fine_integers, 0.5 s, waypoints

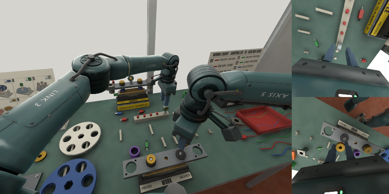R 340 -53 156, 0 0 -100, -89 46 0, 27. L 587 26 109, 0 0 -100, 90 44 0, 35. Base. Camera 114 19 483, 78 17 -60, 22 -98 0
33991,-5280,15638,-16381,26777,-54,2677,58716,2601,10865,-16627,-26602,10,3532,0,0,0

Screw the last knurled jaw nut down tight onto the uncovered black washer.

32202,-5109,14606,-18714,25156,-73,0,58681,2617,10842,-16627,-26601,6,3532,-17,-11,2
